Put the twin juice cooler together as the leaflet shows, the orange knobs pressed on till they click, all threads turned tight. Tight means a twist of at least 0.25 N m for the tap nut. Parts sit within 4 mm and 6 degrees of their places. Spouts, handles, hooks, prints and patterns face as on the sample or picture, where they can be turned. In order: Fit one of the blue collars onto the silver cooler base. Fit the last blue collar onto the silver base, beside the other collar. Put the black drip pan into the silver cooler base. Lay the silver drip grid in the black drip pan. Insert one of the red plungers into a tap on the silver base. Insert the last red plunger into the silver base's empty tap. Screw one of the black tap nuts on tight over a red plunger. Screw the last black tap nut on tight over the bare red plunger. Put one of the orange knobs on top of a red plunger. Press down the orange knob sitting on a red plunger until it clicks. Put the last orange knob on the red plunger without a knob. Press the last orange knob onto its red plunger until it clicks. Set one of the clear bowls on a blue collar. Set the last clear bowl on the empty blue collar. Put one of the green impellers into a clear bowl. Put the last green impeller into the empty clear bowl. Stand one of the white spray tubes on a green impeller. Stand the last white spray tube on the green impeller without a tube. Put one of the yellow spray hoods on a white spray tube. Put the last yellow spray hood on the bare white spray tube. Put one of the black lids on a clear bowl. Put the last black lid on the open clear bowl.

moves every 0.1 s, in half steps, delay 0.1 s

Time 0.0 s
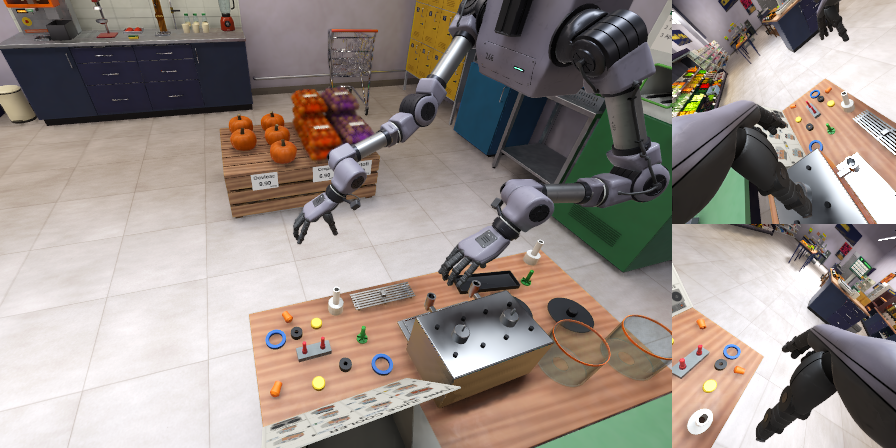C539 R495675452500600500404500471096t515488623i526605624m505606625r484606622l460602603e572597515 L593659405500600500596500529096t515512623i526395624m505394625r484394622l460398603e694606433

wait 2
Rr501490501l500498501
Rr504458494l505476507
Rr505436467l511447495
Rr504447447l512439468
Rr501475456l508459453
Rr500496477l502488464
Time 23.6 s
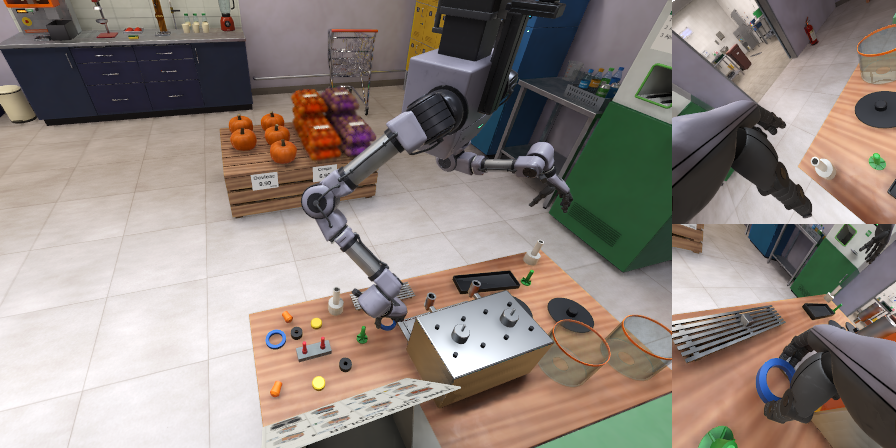C539 R556740425500600500577500564060t515509624i524584625m505584625r488542557l473538552e497635447 L713685512500600500402500520096t515512623i526395624m505394625r484394622l460398603e627663563

R562432596500492500500r500501500l500501499
R579426574501494498500
R590422552
R605418528 L501500498
R610422508502504501500
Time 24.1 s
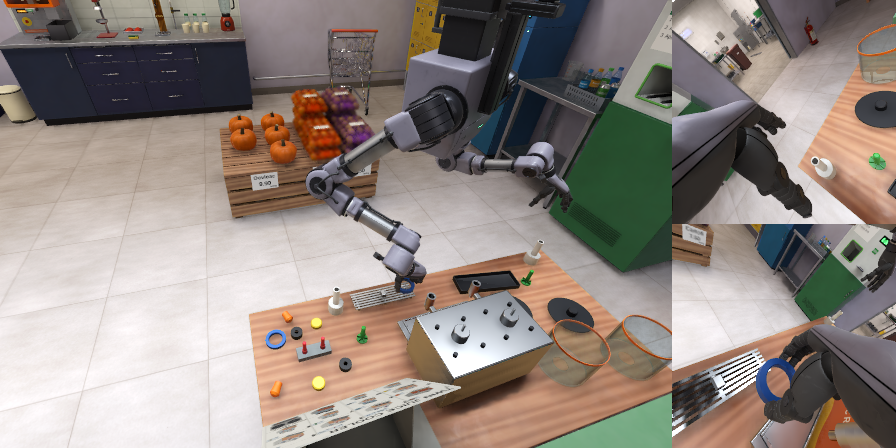C539 R574721447500600500572500569060t515509624i524584625m505584625r488543556l472539551e502638474 L713685512500600500402500520096t515512623i526395624m505394625r484394622l460398603e627663563

R614424482502508501500
R609432462500510500500
R605438443500512500500
R603442433500514500500
R598448424500514500500
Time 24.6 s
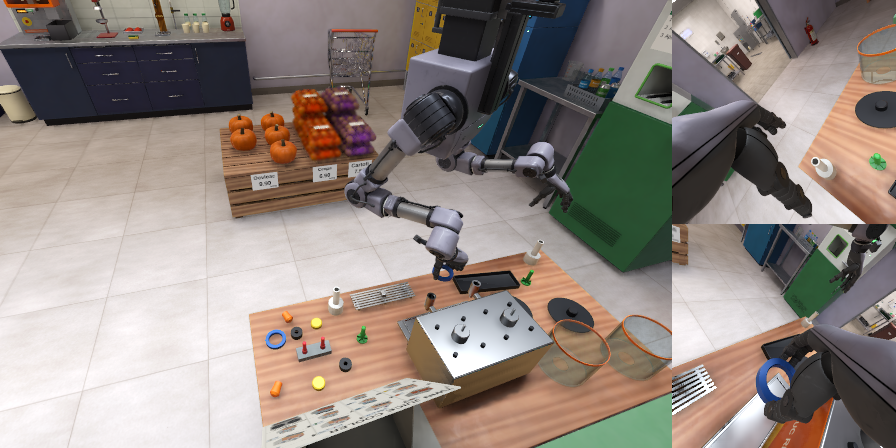C539 R602702442500600500577500564060t515509624i524584625m505584625r488543556l472540551e534657484 L713685512500600500402500520096t515512623i526395624m505394625r484394622l460398603e627663563

R597452415500516500500
R590458409500520500500
R587460403500522500500
R581464398500526500500
R573474394500528500500
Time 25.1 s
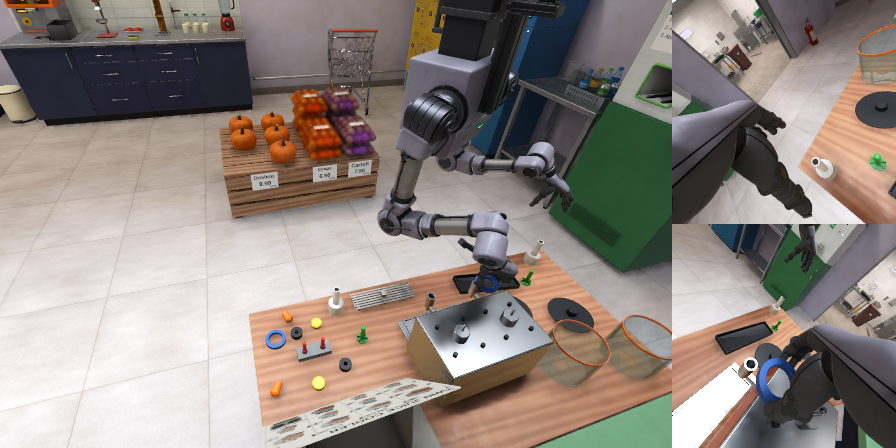C539 R627690420500600500586500551060t515509624i524584625m505584625r488543556l472540551e559667462 L713685512500600500402500520096t515512623i526395624m505394625r484394622l460398603e627663563

R552502415498526499500
R529534443498520499500
R510552477498512499500
R501554493
R497534503
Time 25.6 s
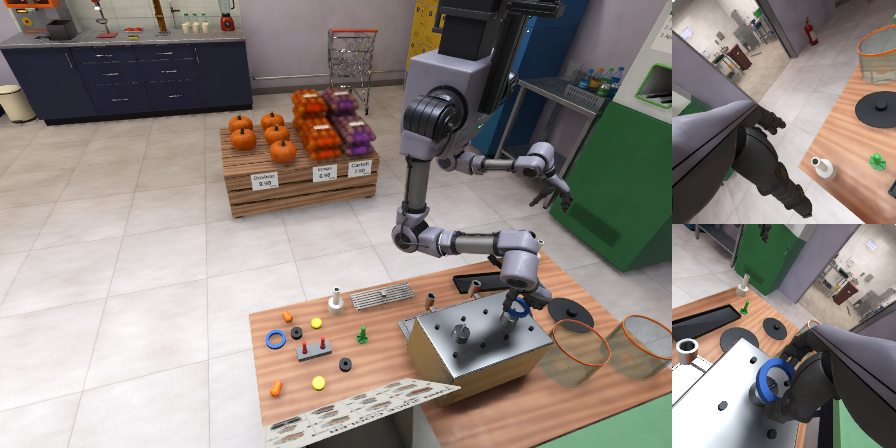C539 R639692401499600501594500533060t515509624i524584625m505584625r488543556l472540551e566667447 L713685512500600500402500520096t515512623i526395624m505394625r484394622l460398603e627663563

hold
R500502500
hold
hold
R498504499
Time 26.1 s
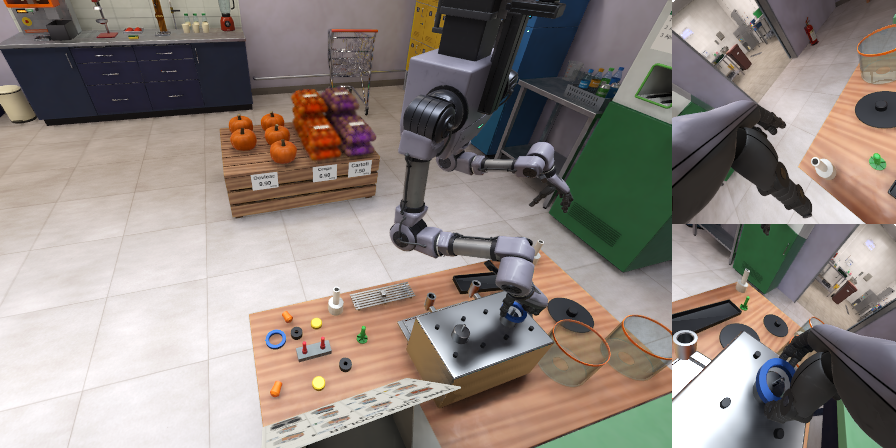C539 R639696401500600500594500533060t515509624i524584625m505584625r488543556l472540551e565667448 L713685512500600500402500520096t515512623i526395624m505394625r484394622l460398603e627663563

R498508499
R498510499
R499512502
R500512500
R500512500
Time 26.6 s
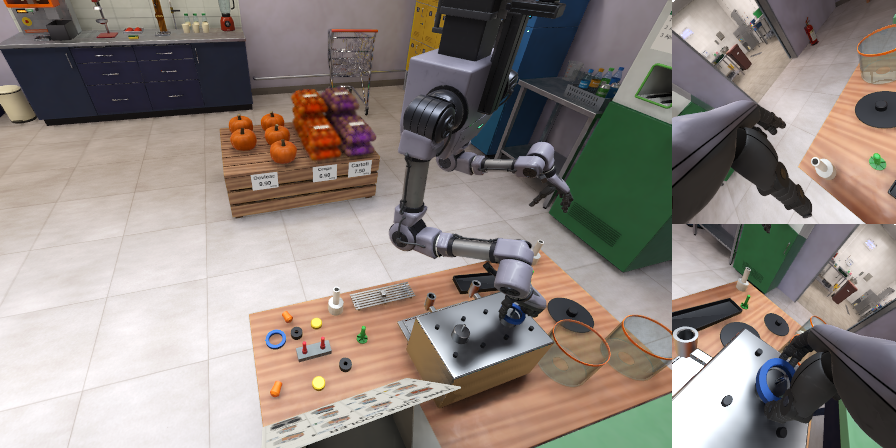C539 R638699401500600500594500533060t515509624i524584625m505584625r488543556l472540551e565667448 L713685512500600500402500520096t515512623i526395624m505394625r484394622l460398603e627663563

R500510500
R500512500
R500512500
R500512500
R500510500
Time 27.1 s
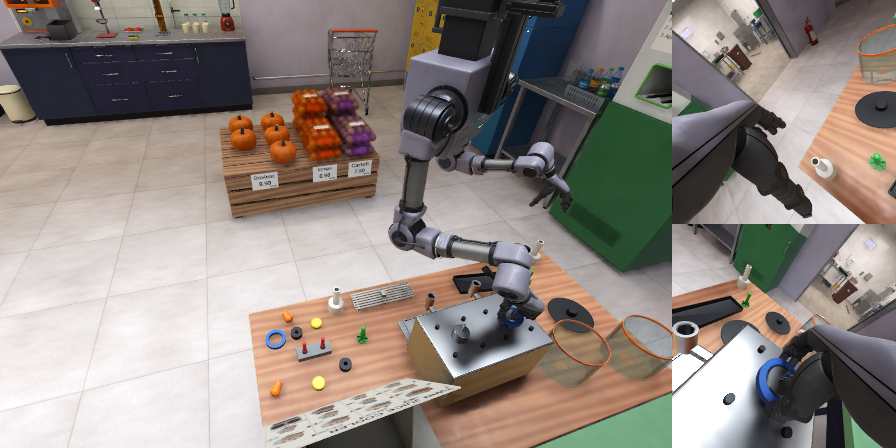C539 R638702401500600500594500533060t515509624i524584625m505584625r488543556l472540551e564667449 L713685512500600500402500520096t515512623i526395624m505394625r484394622l460398603e627663563

R500512500
R500512500m500490499l500501500
R500512500
R500510500
R500510500
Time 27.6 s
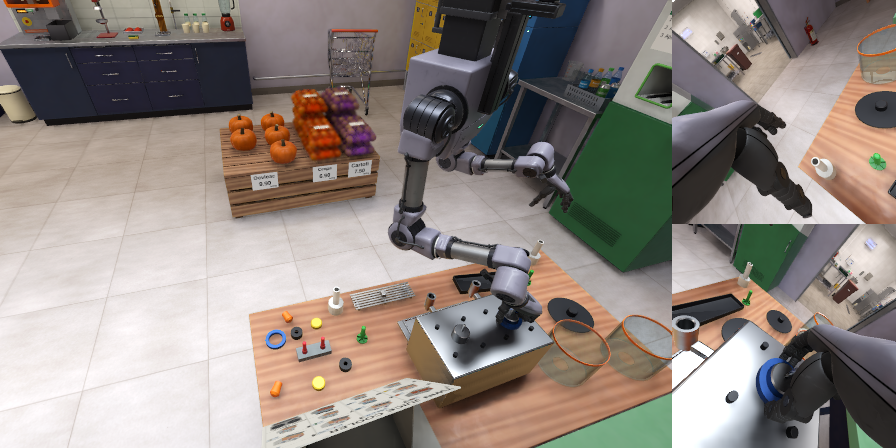C539 R638705401500600500594500533060t515509624i524584625m505584625r488543556l472540551e564667449 L713685512500600500402500520096t515512623i526395624m505394625r484394622l460398603e627663563

R500512500
R500512500
hold
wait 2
Rt501512500i500494500m500495500
R500502500t500501500i500500501m500499500
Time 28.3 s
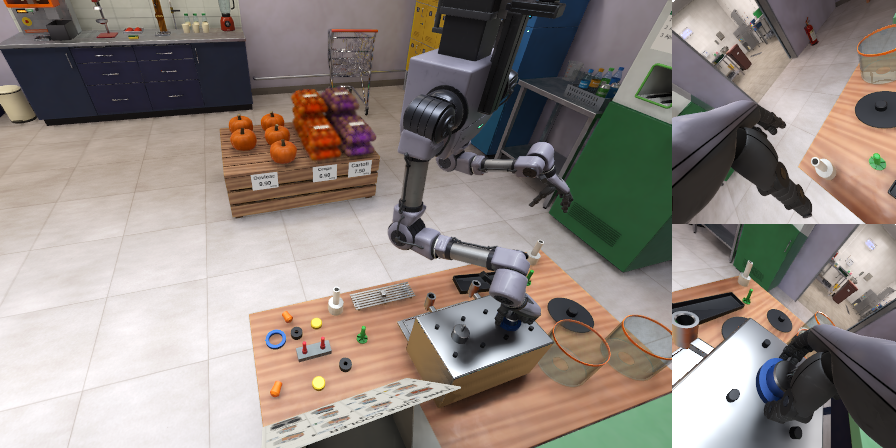C539 R638707401500600500594500533062t515508624i524585626m505585625r488543556l472540551e564667450 L713685512500600500402500520096t515512623i526395624m505394625r484394622l460398603e627663563

Rt500499500i500501500m500501500
hold
Rt500499500i500501500m500501500
Ri500501500m500501500
Rt500496500i500505500m500505500
Rt500495500i501505500m500507500r500498504l500499504
Rt500496500m500507500r500497506
R500492500t500499500i500501500r500497507l500499504
R500466500t500497500i500503500m500506500r500499506l500499504
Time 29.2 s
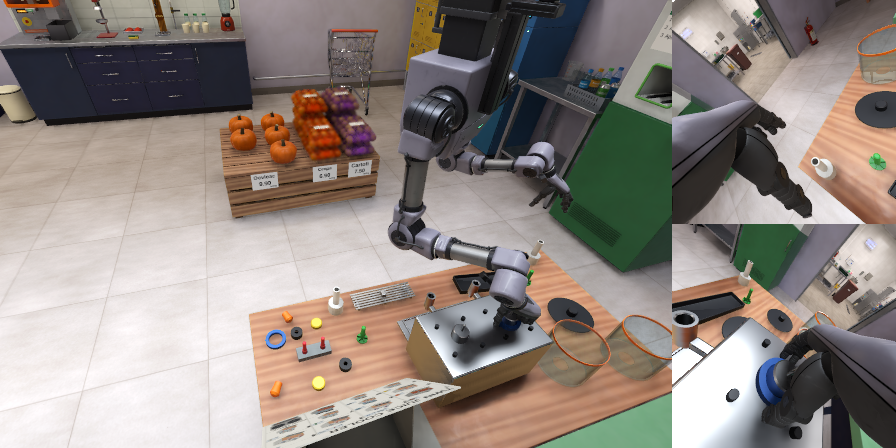C539 R638707401500600500594500533074t515502624i524591626m505592625r488541559l472540554e564667450 L713685512500600500402500520096t515512623i526395624m505394625r484394622l460398603e627663563

R500438500t500494500i501507500m500506500l500499504
R498420499t500494500l500499503
R494416492500506500500m500502500r500500501l500499502
R474420472502522501500r500500501
R454430452502540501500
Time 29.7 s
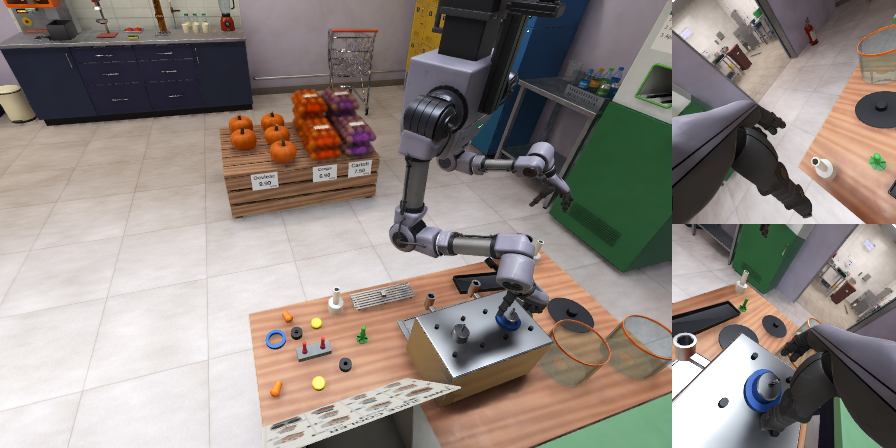C539 R638691400500600500595500531087t515496624i525598626m505599625r489540565l473538559e564667447 L713685512500600500402500520096t515512623i526395624m505394625r484394622l460398603e627663563

R437440435500554500500
R433450431500560500500
R434460435501564498500
R439470442501564498500
R444480452500562500500
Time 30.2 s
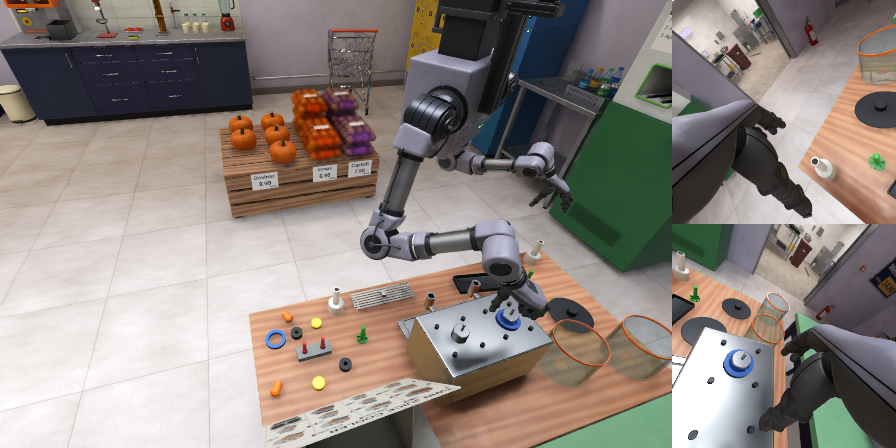C539 R623676385500600500599500485087t515496624i525598626m505599625r489540566l473538559e538659429 L713685512500600500402500520096t515512623i526395624m505394625r484394622l460398603e627663563

R447486457500562500500
R448496465500564500500
R450504472500564500500
R450512481499564502500
R448520487499564502500
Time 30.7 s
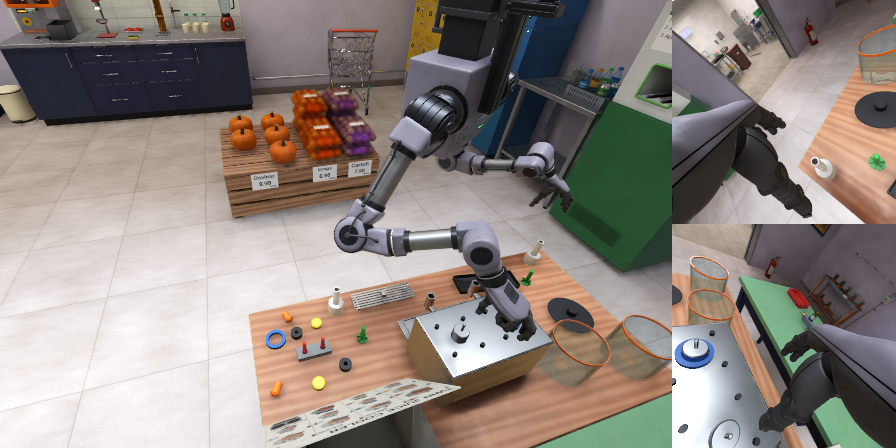C539 R609673374500600501575500434087t515496624i525598626m505599625r489540566l473538559e521650426 L713685512500600500402500520096t515512623i526395624m505394625r484394622l460398603e627663563

R446528493500564500500
R442534497500564500500
R438540504500566503500
R436546513500566503500
R432550518502564501500
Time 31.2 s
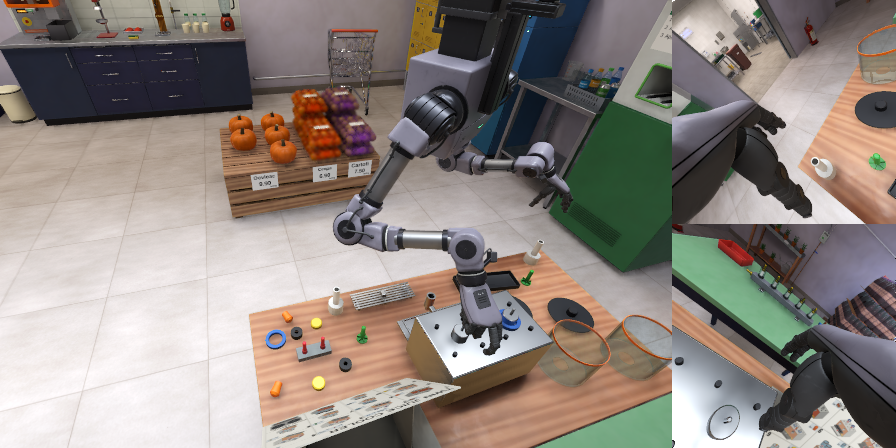C539 R594680372501600500527500404087t515496624i525598626m505599625r489540566l473538559e522654440 L713685512500600500402500520096t515512623i526395624m505394625r484394622l460398603e627663563

R424554521502564501500
R414556526500564503500
R407560531499564502500
R398564536500564500500
R392562536502562501500
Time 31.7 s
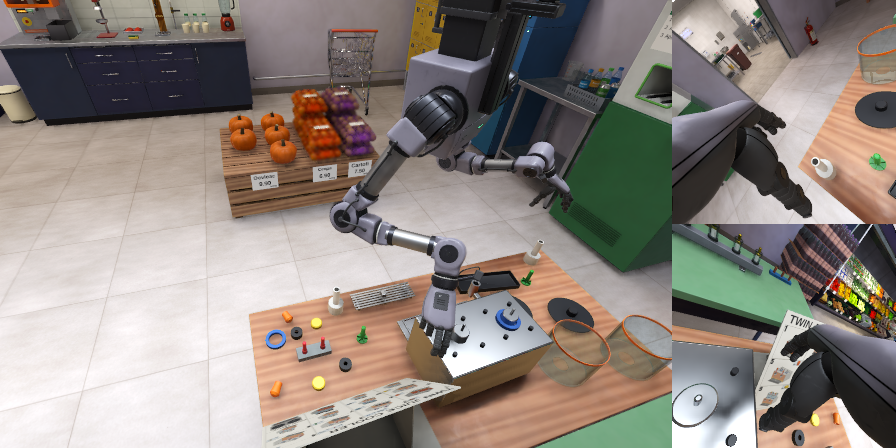C539 R574694378500600500470500405087t515496624i525598626m505599625r489540566l473538559e517653454 L713685512500600500402500520096t515512623i526395624m505394625r484394622l460398603e627663563

R389560536502558501500
R389558536500556500500
R384554537500554500500
R382550535499550502500
R381548537500548503500
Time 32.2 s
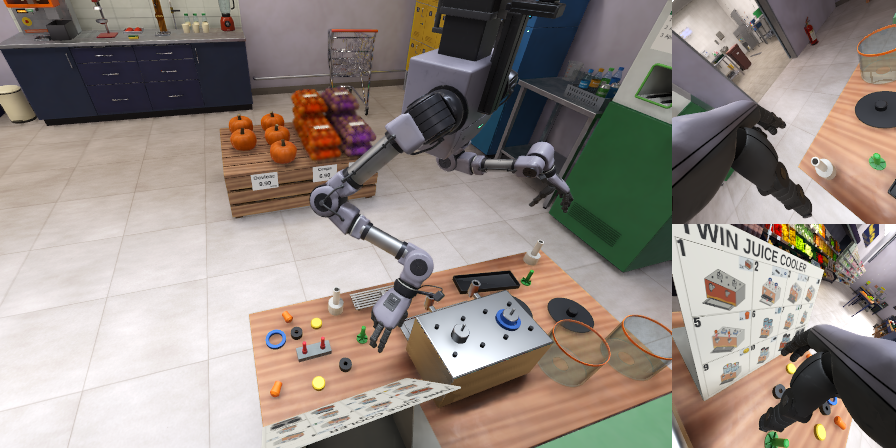C539 R545709388501600500426501433087t515496624i525598626m505599625r489540566l473538559e502641456 L713685512500600500402500520096t515512623i526395624m505394625r484394622l460398603e627663563

R381548537502548501500
R380546534500546500500
R379542533500544500500
R378540534500542500500
R376538533500540500500
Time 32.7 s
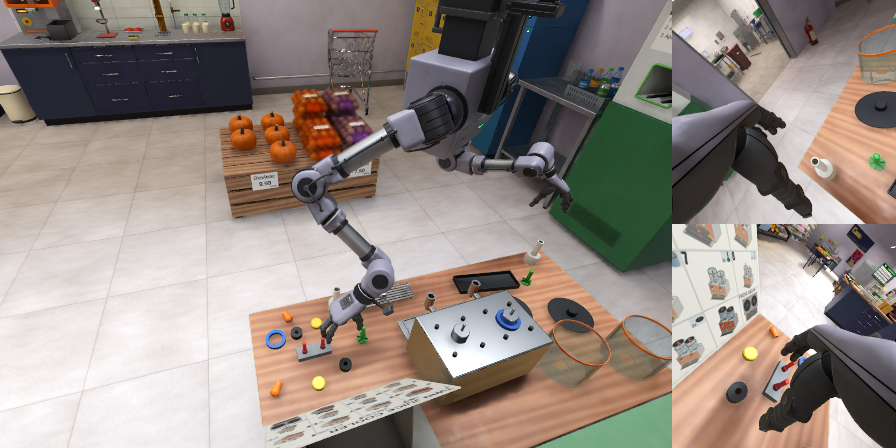C539 R514722397500600500405500468087t515496624i525598626m505599625r489540566l473538559e490625450 L713685512500600500402500520096t515512623i526395624m505394625r484394622l460398603e627663563

R375534532502538501500
R376532530502536501500
R375534532502536501500
R380534531500536500500
R390536529500534500500
